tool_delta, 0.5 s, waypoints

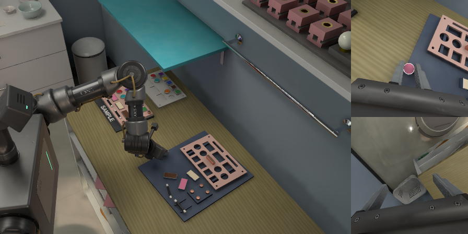R -54 1032 348, 0 100 0, -14 0 99, 110. L -49 1259 1101, 43 75 50, 76 0 -65, 25. Base. Camera 1289, 0 69 72, 100 0 0

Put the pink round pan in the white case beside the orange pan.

L539474508491500511494 B500500500
